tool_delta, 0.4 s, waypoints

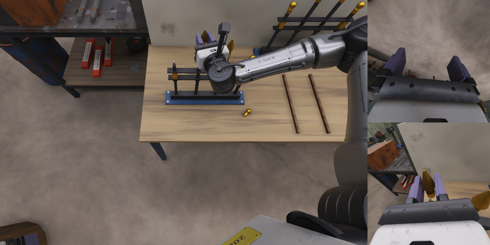R 67 434 469, -25 10 96, 97 0 25, 26. L -471 577 -162, 0 100 0, 87 0 50, 94. Base. Head -30 69. Camera 815, 0 93 37, 100 0 0

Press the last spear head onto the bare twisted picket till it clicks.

R488493496500500499475 L500500500 B500500500
